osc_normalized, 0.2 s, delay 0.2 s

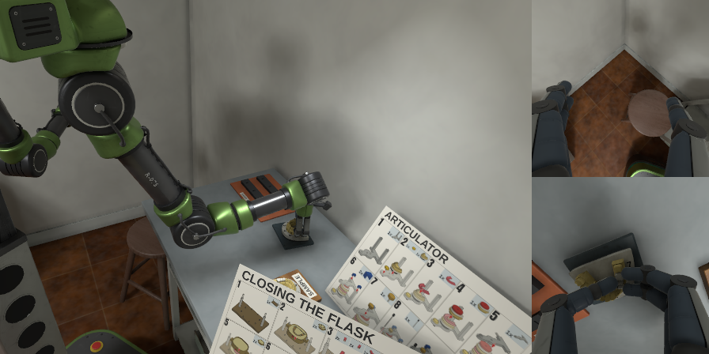R 547 -482 44, 1 1 -100, -85 -53 -1, 5, tips 0 -12 129, 12 10 130, -12 10 130. L 610 415 53, 57 20 -80, 21 -97 -9, 126, tips 0 75 145, 12 -74 147, -12 -74 147. Base. Camera -331 -768 849, 75 36 -56, 48 -87 9

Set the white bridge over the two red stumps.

[0.000, 0.000, 0.000, 0.000, 0.000, 0.000, 0.95, 0.000, -0.020, 0.007, 0.000, 0.006, 0.008, 0.000, 0.010, 0.009, 0.000, 0.000, 0.000, 0.000, 0.000, 0.000, -1.00, 0.000, 0.000, 0.000, 0.000, 0.000, 0.000, 0.000, 0.000, 0.000, 0.000, 0.000, 0.000]
